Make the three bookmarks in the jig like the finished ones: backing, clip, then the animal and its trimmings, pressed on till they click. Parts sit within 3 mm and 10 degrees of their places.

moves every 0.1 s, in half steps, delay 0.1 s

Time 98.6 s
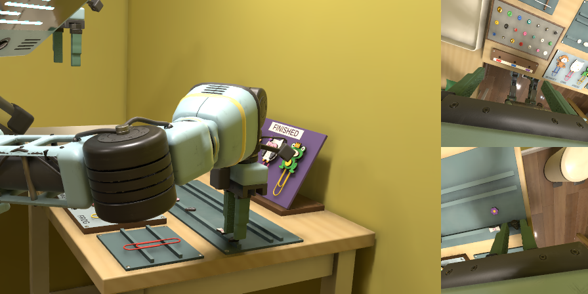C512 R511588471500600500548500412022e477544402 L410526581499600500557500418110e350508614

R500506500
hold
hold
hold
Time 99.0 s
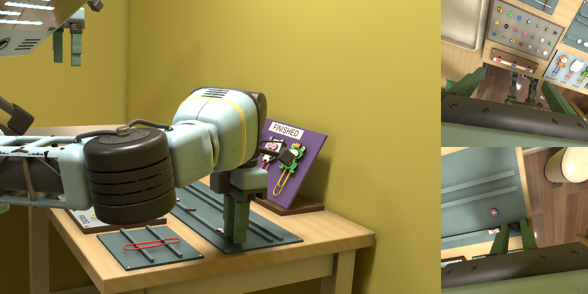C512 R511589471500600500548500413022e477544402 L410526581499600500557500418110e350508614

R500502500
hold
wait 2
R500500500500500500487
hold
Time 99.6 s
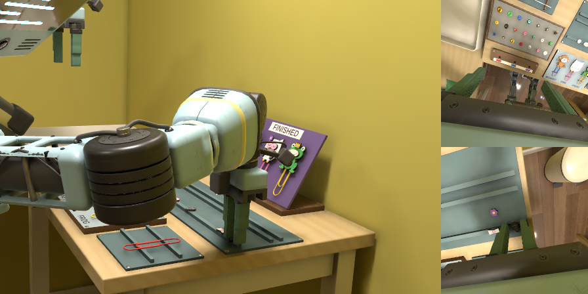C512 R511590471500600500548500413014e477544402 L410526581499600500557500418110e350508614

hold
hold
R500494500
R500484500
R493480505
